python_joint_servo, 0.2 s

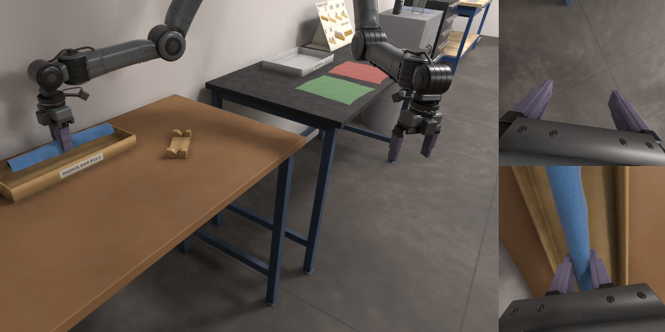R joints 9 24 68 63 -13 -89 -6, 240 -739 942, 0 1 -100, 78 63 0, 27. L joints 28 -3 -5 68 -1 -96 7, 586 185 999, 0 0 -100, 0 100 0, 94. Torso joints 641. Camera 1323 -497 1489, -81 25 -52, 27 96 4
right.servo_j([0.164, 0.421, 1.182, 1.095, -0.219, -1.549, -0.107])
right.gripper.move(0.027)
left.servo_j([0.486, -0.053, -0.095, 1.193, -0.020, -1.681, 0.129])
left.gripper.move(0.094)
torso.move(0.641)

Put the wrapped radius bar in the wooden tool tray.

right.servo_j([0.162, 0.439, 1.175, 1.029, -0.212, -1.496, -0.111])
right.gripper.move(0.000)
left.servo_j([0.487, -0.054, -0.096, 1.190, -0.019, -1.679, 0.129])
